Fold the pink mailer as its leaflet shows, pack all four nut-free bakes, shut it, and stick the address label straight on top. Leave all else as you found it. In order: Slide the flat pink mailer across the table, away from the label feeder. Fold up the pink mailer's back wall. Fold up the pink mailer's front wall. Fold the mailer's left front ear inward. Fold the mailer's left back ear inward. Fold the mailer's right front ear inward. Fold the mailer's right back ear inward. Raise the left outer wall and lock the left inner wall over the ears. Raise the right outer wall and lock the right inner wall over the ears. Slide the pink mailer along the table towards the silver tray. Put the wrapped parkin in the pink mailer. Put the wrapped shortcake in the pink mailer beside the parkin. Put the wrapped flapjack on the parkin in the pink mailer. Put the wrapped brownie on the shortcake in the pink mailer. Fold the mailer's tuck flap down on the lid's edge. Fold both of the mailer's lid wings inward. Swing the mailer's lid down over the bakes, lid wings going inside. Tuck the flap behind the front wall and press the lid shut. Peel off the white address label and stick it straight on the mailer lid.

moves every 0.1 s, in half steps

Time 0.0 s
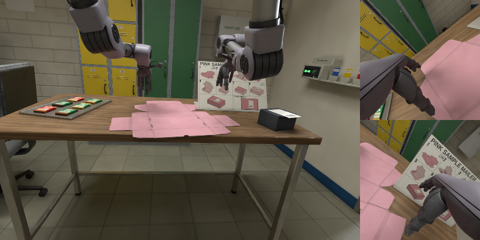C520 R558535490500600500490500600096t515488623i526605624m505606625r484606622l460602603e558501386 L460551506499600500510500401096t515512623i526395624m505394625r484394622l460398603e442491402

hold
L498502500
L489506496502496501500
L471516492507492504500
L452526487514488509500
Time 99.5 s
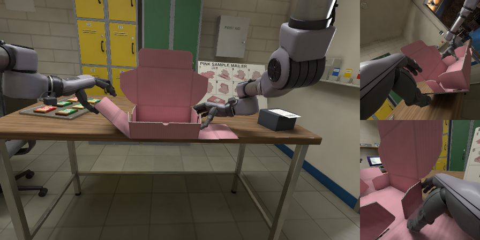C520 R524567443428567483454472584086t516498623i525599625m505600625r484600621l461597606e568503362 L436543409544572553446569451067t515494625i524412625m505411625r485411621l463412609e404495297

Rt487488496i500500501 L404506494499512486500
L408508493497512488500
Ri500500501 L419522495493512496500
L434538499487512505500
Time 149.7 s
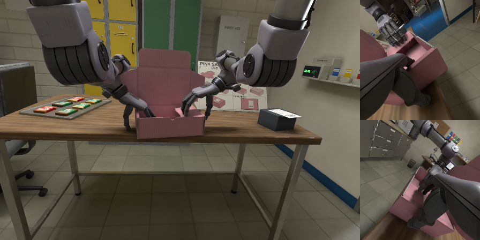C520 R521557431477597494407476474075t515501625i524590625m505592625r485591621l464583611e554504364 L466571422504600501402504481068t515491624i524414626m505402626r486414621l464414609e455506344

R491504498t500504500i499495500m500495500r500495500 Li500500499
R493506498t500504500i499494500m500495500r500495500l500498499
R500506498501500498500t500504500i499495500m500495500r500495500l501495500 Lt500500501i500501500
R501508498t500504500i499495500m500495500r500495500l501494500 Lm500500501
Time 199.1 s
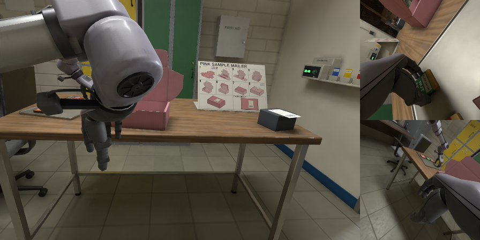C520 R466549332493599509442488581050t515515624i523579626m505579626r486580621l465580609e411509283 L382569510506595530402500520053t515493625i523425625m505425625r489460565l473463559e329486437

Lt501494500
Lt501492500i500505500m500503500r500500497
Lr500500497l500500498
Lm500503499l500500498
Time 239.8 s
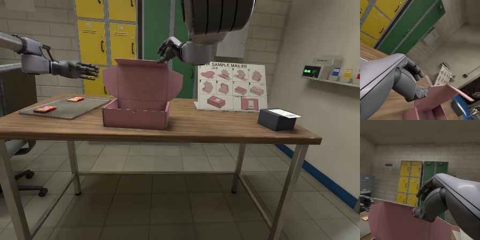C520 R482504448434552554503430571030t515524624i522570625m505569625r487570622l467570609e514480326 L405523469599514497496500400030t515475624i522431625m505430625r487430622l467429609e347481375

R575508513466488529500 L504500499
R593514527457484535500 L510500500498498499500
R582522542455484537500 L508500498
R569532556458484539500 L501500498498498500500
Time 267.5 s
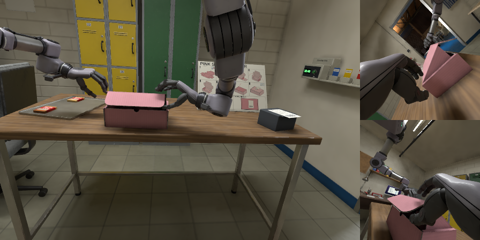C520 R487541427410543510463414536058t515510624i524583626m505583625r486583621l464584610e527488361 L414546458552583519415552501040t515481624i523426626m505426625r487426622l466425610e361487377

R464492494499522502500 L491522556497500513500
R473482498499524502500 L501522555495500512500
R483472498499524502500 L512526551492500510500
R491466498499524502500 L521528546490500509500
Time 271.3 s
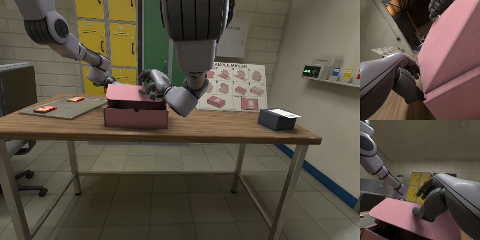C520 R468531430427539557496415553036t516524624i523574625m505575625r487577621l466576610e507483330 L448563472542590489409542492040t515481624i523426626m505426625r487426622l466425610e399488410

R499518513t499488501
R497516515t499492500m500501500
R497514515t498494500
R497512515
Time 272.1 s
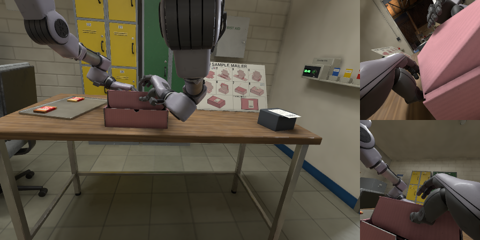C520 R467537435427539556496415553047t516514624i523576625m505576625r487577621l466576610e506486337 L448563472542590489409542492040t515481624i523426625m505426625r487426622l466425610e399488410

Rt497503500
Rt497503500
Rt497504500
Rt497504500
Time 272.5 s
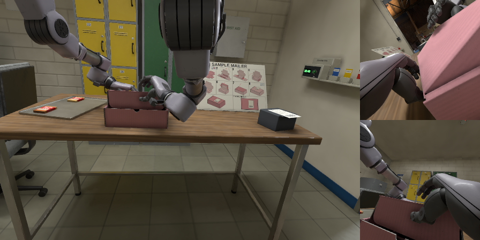C520 R467537435427539556495415553046t515515625i523576625m505576625r487577621l466576610e506487337 L448563472542590489409542492040t515481624i523426625m505426625r487426622l466425610e399488411

R499506502499500496500t497504500
R498512500498500492500t497504500
R498516499495498489500t497503500
R496516499495496487500
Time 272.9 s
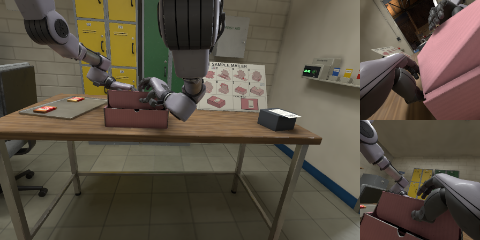C520 R467540435429545554490417555042t514519625i523576625m505576625r487577621l466576610e506486337 L448563472542590489409542492040t515481624i523426625m505426625r487426622l466425610e399488411

R495516497491496481500
R495514495491496478500
R494512493488494476500t499500500
R496512493488494476500t499499499
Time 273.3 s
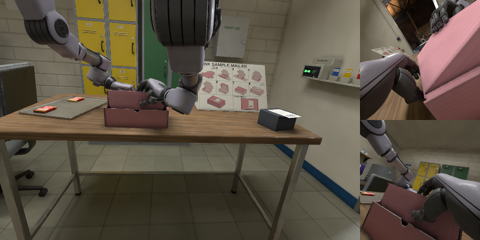C520 R466543433435559548476424561042t514520625i523576625m505576625r487577621l466576610e504485334 L448563472542590489409542492040t515481624i523426625m505426625r487426622l466425610e399488411

R498512490488494476500t500499499
R499512488488494476500t500499499
R501512485489496478500i500499500 Li500500499
R500514482489496480500t501499500m500499500
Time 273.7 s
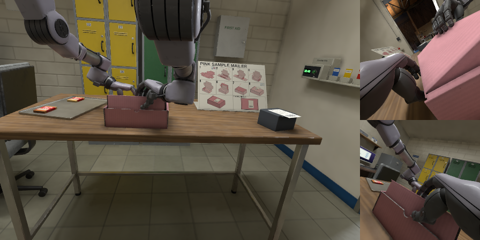C520 R466546431444572540462434565044t514518624i523577626m505577625r487577621l466576610e499484330 L448563472542590489409542492040t515481624i523426625m505426625r487426622l466425610e399488410

R500512482491496480500
R500510484491494480500t501500501m500498500 Li500500501
R502508489i500498500
R501504496497498495500
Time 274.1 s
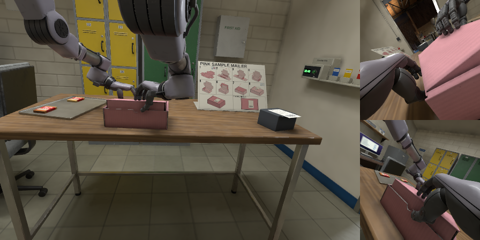C520 R467548428451580535454442567044t515518625i523576626m505577626r487577621l466576610e494482328 L448563472542590489409542493040t515481624i523426626m505426625r487426622l466425610e399488410

hold
Rm500497500
R500502498i500500499 L499498502
R500510498 L492492508
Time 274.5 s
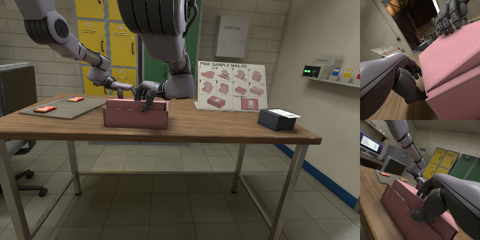C520 R467548428451580535453443567043t515518625i523575625m505576626r487577621l466576610e493482328 L448562472542590489409542493040t515481624i523426626m505426625r487426622l466425610e399488410

R501518496i500501500m500498499 L483486514
R499520496m500497499 L473476517
R501520496 L468468514
R499520496 L463456507
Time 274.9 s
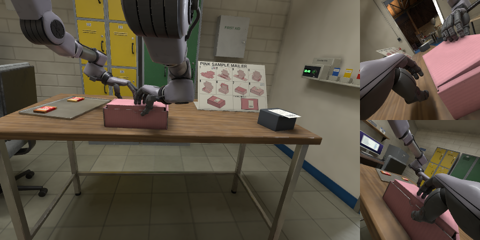C520 R467552427451580535453443567043t515518625i523576625m505577626r487577621l466576610e494483329 L442557475542590489409542492040t515481624i523426626m505426625r487426622l466425610e396488410

R499520496 L459446500
R499520496 L452438497
R499518496m500496499 L456438496
R500512498 L473460498
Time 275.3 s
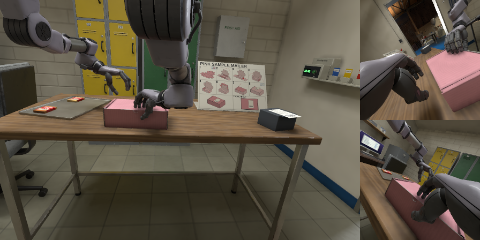C520 R467556426451580535453442567043t515518625i523576625m505576625r487577621l466576610e495484331 L433544475542590490409541493040t515481624i523426626m505426625r487426622l466425610e388490405

L489486498
R502502500
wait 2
R500504500 L502500500
Rm500495499
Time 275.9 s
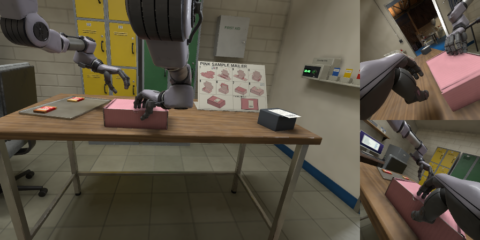C520 R467556426451580535453442567043t515518625i523576625m505577625r487576621l466576610e496484331 L433544475542590489409542493040t515481624i523426626m505426625r487426622l466425610e387490404

R500506500
hold
Rm500495500
hold
Rm500494500r500499500
hold
R500504500 L500498500
R502494500 L500490500
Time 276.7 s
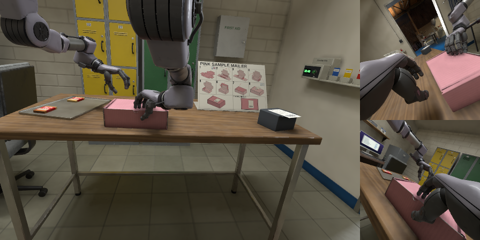C520 R467556426451580535453442567043t515518625i523576625m505577625r487576621l466576610e496484331 L433544475542590489409542493040t515481624i523426626m505426625r487426622l466425610e387490404

R504482499 L500482500
R508468500500500500500m500495499 L500476500
R514458499m500502500 L500474500
R524446498m500504501 L500470500
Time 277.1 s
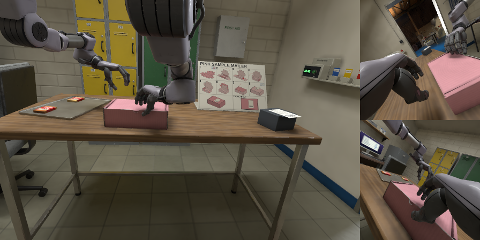C520 R468550426451580535453442567041t515518625i523576625m505571625r487576621l466576610e496482328 L433539475542590489409542493040t515481624i523426626m505426625r487426622l466425610e387491403

R533436498m500505501 L500468500
R537430499 L500466500
R537432499 L500466500
R524456498 L500478500
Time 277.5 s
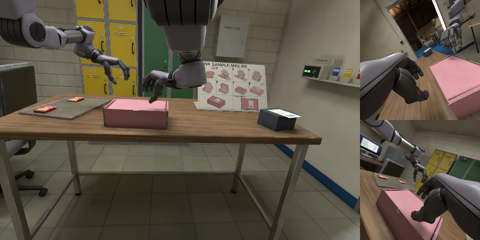C520 R476536426451580535453442567043t515518625i523576625m505576626r487576621l466576610e504479322 L433532475542590489409542492040t515481624i523426626m505426625r487426622l466425610e386491402

hold
hold
hold
L500500500
Rt500497500i500504501m500502500r500499500
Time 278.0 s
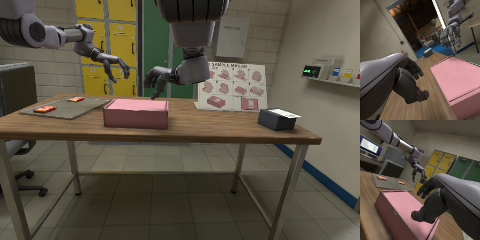C520 R477535426451580535453442567043t515518625i523576625m505576626r487576621l466576610e506478321 L433531475542590489409542493040t515481624i523426626m505426625r487426622l466425610e386491402

Rt500488501i501513502m500509501r501488495l501494499
Rt500477500i502523500m500520501r502468475l505477491
Rt501474498i502523498m500525499r502466456l507462470
Rt501481497i501514498m500521498r501480457l506469456
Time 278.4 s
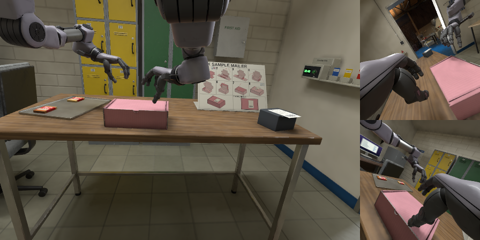C520 R477535426451580535453442567084t515498625i525598626m505595627r489545597l471551599e506478321 L433531475542590489409542493040t515481624i523426626m505426625r487426622l466425610e386491402

Ri501508498r500494473l502487463
Rr500500487l500498482
Rm500501500l500499495
Rr500501496l500500496
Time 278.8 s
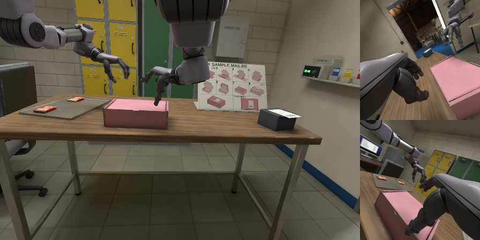C520 R477535426451580535453442567096t515488623i526604625m505606625r489540568l473536563e506478321 L433531475542590489409542493040t515481624i523426626m505426625r487426622l466425610e386491402

hold
R506496517504502501500t500509502i500497501m500496501
R520486557514506505500t500512502i499493501m500493501
R531476593523510509500t500514501i499491500m500490500
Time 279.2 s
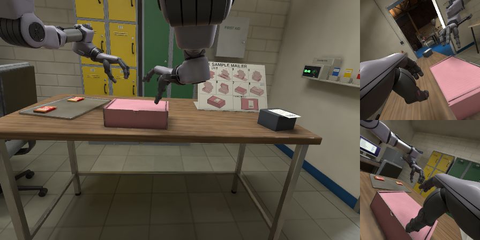C520 R478533430451578539455439565092t515495624i525601626m505603626r489540566l473537559e508480324 L433531475542590489409542492040t515481624i523426626m505426625r487426622l466425610e386491402

R536470609527512510500t500512500i499492499m500489499
R534470609529512510500t499511500i500495499m500489500
R535472611529512508500t499510500i500495499m500490500
R534474609527512508500t500509500i499492500m500490500
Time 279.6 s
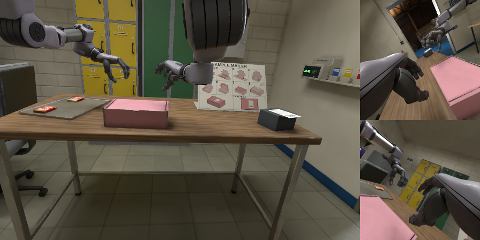C520 R485527454450565557465424555066t515509625i525591626m505589625r489540566l473537559e516486339 L433531475542590489409542492040t515481624i523426626m505426625r487426622l466425610e386491402

R534472607527510508500t500506500i499490500m500489500
R534472607527510508500i499490500m500495500
R534472609527512510500t500503500i500495500m500495500
R528476592523510509500i500495500m500497500
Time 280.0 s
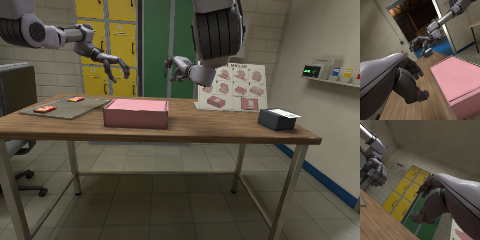C520 R492521474451552570472414544051t515515624i524581626m505580625r489540566l473537559e521490358 L433531475542590489409542493040t515481624i523426626m505426625r487426622l466425610e386491402

R517486554514506505500t500505499m500496499
Rt500499500i500499500m500499500
R500502498t500499500i500499500
hold
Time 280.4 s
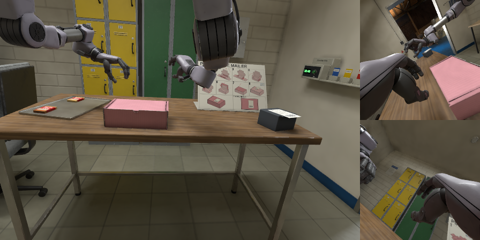C520 R495519484452544576476410537046t515517624i523578626m505577625r489540566l473537559e522490365 L433531475542590489409542492040t515481624i523426626m505426625r487426622l466425610e386491402

B500499500
B499494499
B497486497
B495477495
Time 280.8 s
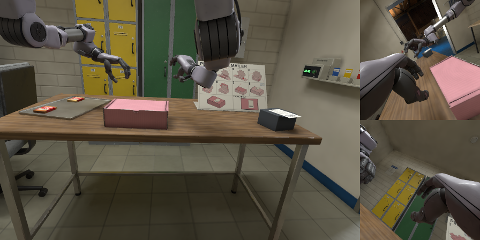C520 R497519483452544576477410537046t515516624i523577626m505577625r489540566l473537559e524490364 L435531474542590489409542493040t515481624i523426626m505426625r487426622l466425610e388491401

B494469494
B493461493
B491454491
B489447489
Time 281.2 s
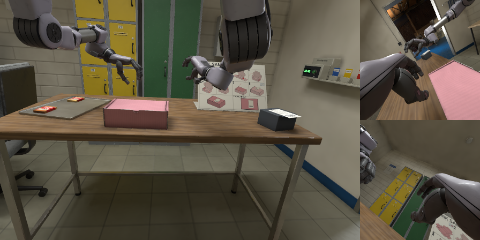C520 R514519477454544577478410538046t515516624i523577626m505577625r489540566l473537559e539490357 L452531470542590488409542495040t515481624i523426626m505426625r487426622l466425610e403491398

B488441488
B487437488
B486432487
B486430486
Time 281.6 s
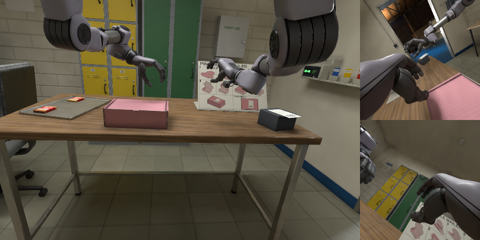C520 R543519465457544579479410539046t515516624i523577626m505577625r489540566l473537559e563490345 L481531460542590487409542498040t515481624i523426626m505426625r487426622l466425610e429491390

B486429486
B485428486
B485428486
B486429486
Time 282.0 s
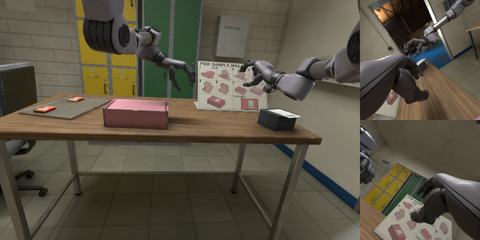C520 R576519451460544580480410539046t515516624i523577626m505577625r489540566l473537559e591490330 L514531448541590485409542502040t515481624i523426626m505426625r487426622l466425610e459491380

B486432486
B487435487
B487438488
B488443489
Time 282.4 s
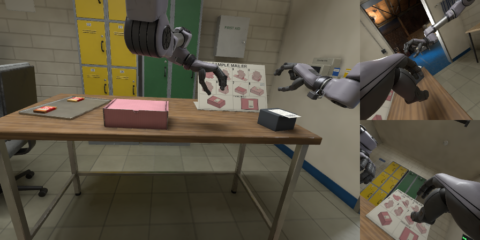C520 R605519437463544582482410540046t515516624i523577626m505577625r489540566l473537559e616490315 L543531436540590483409542505040t515481624i523426626m505426625r487426622l466425610e486491371

B490448489
B492456491
B493462492
B494470494
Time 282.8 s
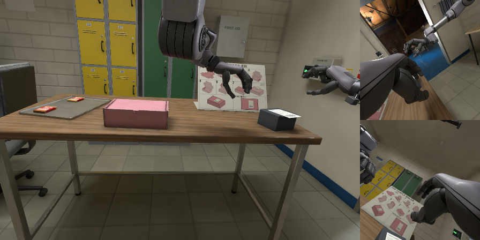C520 R626518426465544583483410541046t515516624i523577626m505577625r489540566l473537559e633490304 L564531428540590482409542508040t515481624i523426626m505426625r487426622l466425610e505491363

B496479496
B497487498
hold
hold
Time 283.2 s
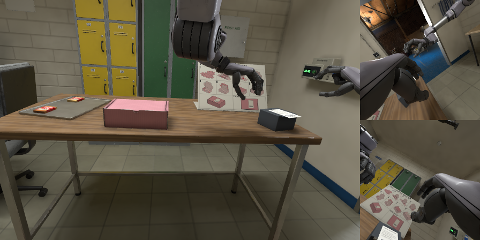C520 R633519422466544583483410541046t515516624i523577626m505577625r489540566l473537559e639490301 L570531424540590482410542508040t515481624i523426626m505426625r487426622l466425610e511491361

hold
hold
hold
hold
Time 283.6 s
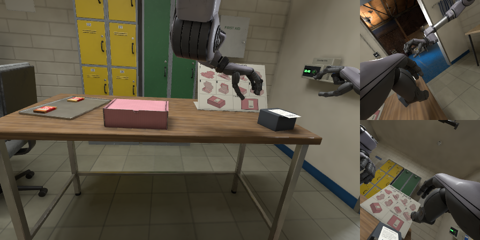C520 R632519423466544583483410541046t515516624i523577626m505577625r489540566l473537559e638490301 L570531425540590482410542508040t515481624i523426626m505426625r487426622l466425610e511491361

hold
R500502500 L500502500
R500512500e500512500 L500512500e500512500
R500530500e500530500 L500530500e500530500
R500546500e500544500 L500546500e500544500
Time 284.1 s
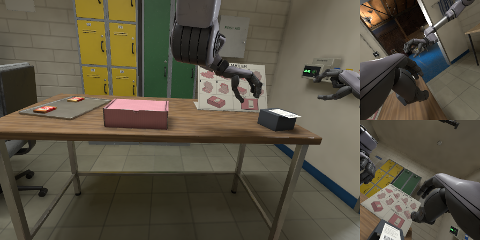C520 R632523423466544583483410541046t515516624i523577626m505577625r489540566l473537559e638493301 L570536425540590482410542508040t515481624i523426626m505426625r487426622l466425610e511493361

R500552500e500548502 L500552500e500546500
R500550500e500546502 L500550500e500544500
R500542500e500544500 L500542500e500544500
R500526500e501536496 L500526500e500536498
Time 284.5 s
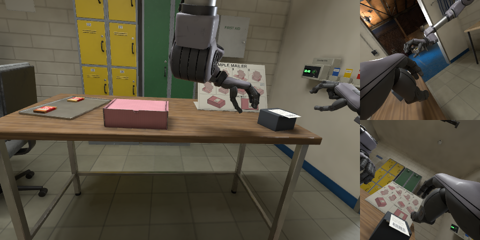C520 R632532423466544583483410541046t515516624i523577626m505577625r489540566l473537559e638502301 L570545424540590482410542508040t515481624i523426626m505426625r487426622l466425610e511503361

hold
Rt500501500
hold
hold
hold
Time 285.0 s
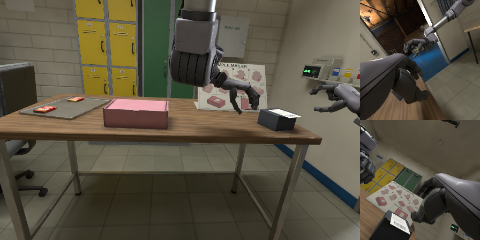C520 R632533423466544583483410541045t515517624i523577626m505577625r489540566l473537559e638504301 L570546425540590482410542508040t515481624i523426626m505426625r487426622l466425610e511505361

R500528510t500503500i500496500m500497500
R503554522500498500500t500505500i499495500m500495500
R505566530i499494500m500495500
R505566530500498500500t500504500i500495500m500495500
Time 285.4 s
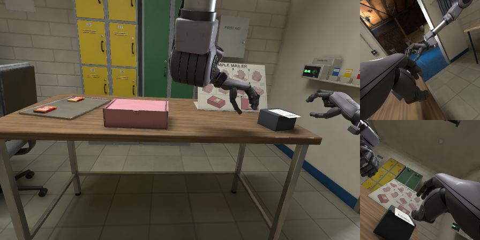C520 R633541426465544583483410540037t515521624i523572626m505573625r489540566l473537559e638505309 L570546425540590482410542508040t515481624i523426626m505426625r487426622l466425610e511505361

R501562529t500501500i500498500m500499500
R497554530500498500500t501509499i500495499m500495499r500500499l500500499
R493542532t500501500i500499500m500499500r500499500l500501500
R490530535t500502500i500498500m500498500
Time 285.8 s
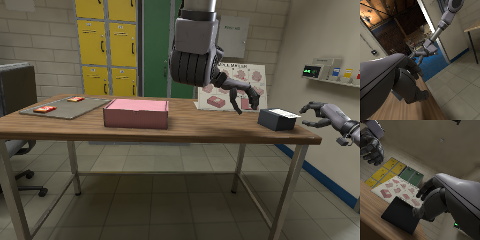C520 R632553433464543583483410539027t516526624i522568625m505569625r489540565l473537559e639503325 L570546425540590482410542508040t515481624i523426626m505426625r487426622l466425610e511505361

R486518536t499498500i500502500r500500501l500500501
R486512534
R485506532
R488504528m500501500
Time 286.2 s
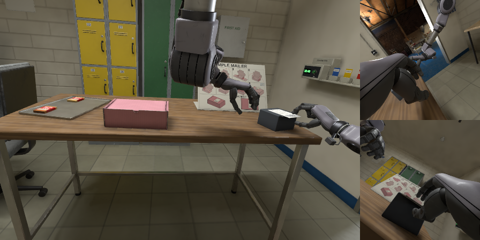C520 R629555440464543583483410540029t515525624i522569625m505569625r489540566l473538560e639499338 L570546425540590482410542508040t515481624i523426626m505426625r487426622l466425610e511505361

R492502518
hold
hold
hold
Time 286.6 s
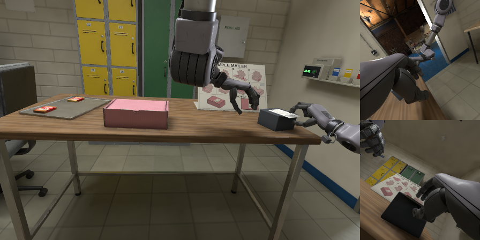C520 R628555442464544583483410540030t515525624i522569625m505570625r489540566l473538560e640498342 L570546425540590482410542508040t515481624i523426626m505426625r487426622l466425610e511505361

Rt500502500i500497500m500497500
Rt500504500i500496500m500495500
Ri500496500
Rt500503500i500496500m500495500
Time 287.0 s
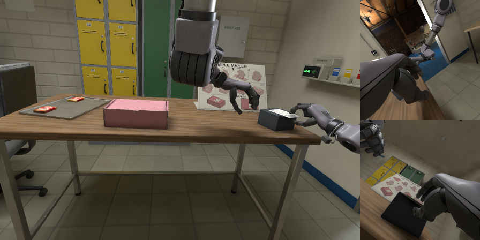C520 R628555442464544583483410540023t515528624i522566625m505566625r489540566l473538560e640498341 L570546425540590482410542508040t515481624i523426626m505426625r487426622l466425610e511505361

Rt500503500i500496500m500495500
Rt500503500i500496500m500495500
Rt500503500i500496500m500495500
Rt500503500i500496500m500495500
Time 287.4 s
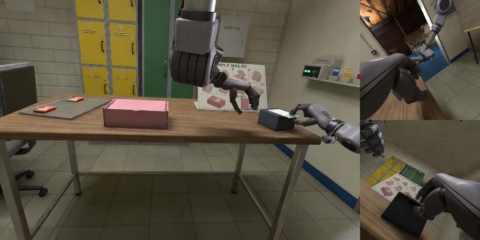C520 R628555442464544583483410540015t515531624i522561625m505560625r489540566l473538560e640498341 L570546425540590482410542508040t515481624i523426626m505426625r487426622l466425610e511505361

Rt500503500i500495500m500495500
Rt500503500i500495500m500495500
Rt500503500i500495500m500500499
Rt500503500i500495500m500501499
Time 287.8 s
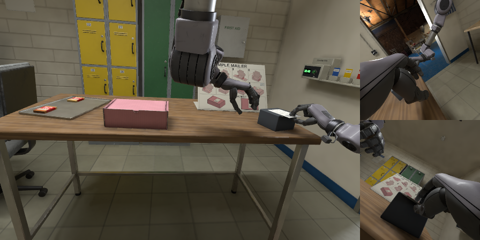C520 R628555442464544583483410540007t515534624i521556626m505556626r489540566l473538560e640498341 L570546425540590482410542508040t515481624i523426626m505426625r487426622l466425610e511505361

Rt500504501i500499500
Rt500504500i500500499
Rt500505500i500500499
Rt500506500
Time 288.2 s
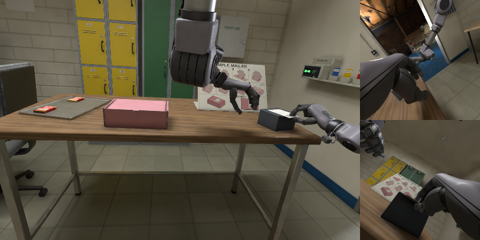C520 R628555442464544583483410540003t515539624i521557626m505557625r489540566l473538560e640498341 L570546425540590482410542508040t515481624i523426626m505426625r487426622l466425610e511505361

Rt500504499i500496499m500499500r500500499l500500499
Rt501506497i499493498m500497499r500500497l500500498
Rt501507497m500496498l500500497
Rt501509497i499491498m500495498r500500497
